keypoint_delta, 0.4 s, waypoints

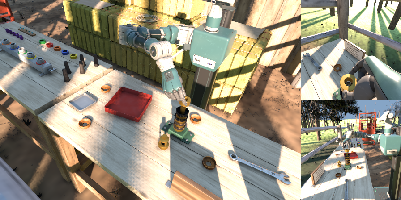R 169 512 616, 54 84 -5, -8 0 -100, 25, tips 14 19 124, 16 74 125, 6 44 68, -10 40 61, -21 40 55. Base. Camera 731, 3 65 76, 100 -5 0

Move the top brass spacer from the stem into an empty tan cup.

R534502460500500463493500494t504525494i503474493m500500496r500501497l500501497 B500500500
